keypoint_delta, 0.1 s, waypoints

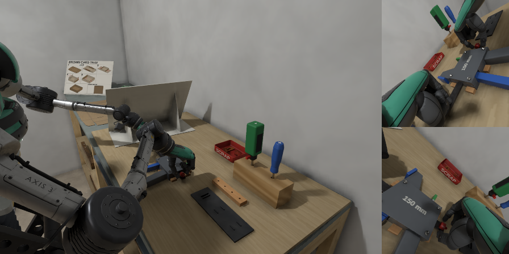R -29 464 652, 5 100 -2, 84 -4 54, 12, tips 15 28 124, 16 66 125, 6 43 74, -10 40 66, -21 39 60. L -130 466 818, 27 96 -3, -96 27 10, 0, tips 21 -44 80, 18 -41 121, 7 -43 74, -10 -40 66, -23 -38 59. Base. Camera 508, 0 40 92, 100 0 0

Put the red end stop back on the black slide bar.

R487505526530491454523492450t500500500i500500500m500500500r500500500l500500499 L500504500498499500498500500t500500501i500502499m500500500r500500500l500500500 B500500500
